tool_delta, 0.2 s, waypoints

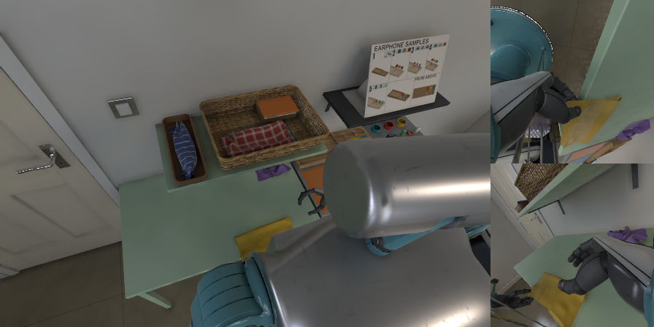R 314 936 446, -72 41 -55, -61 0 79, 44, tips 15 18 124, 21 76 126, 4 76 125. L 70 1093 262, 31 0 95, -5 -100 2, 4, tips 16 -40 122, 21 -57 123, 4 -61 124. Base. Camera 1095, 5 81 58, 100 -6 0

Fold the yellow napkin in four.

R500500500500500500499t499501500i500500500m500500500 L499499500500500500497t499504502i501498502m500502501 B500500500
